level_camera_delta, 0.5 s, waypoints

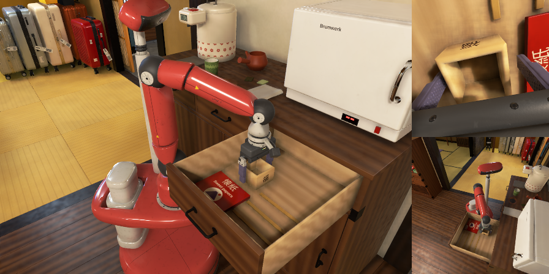R 152 621 730, 0 100 0, -80 0 -60, 110. Camera 655, -1 55 83, 100 2 0

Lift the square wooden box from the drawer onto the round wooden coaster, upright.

R500500500500500500462
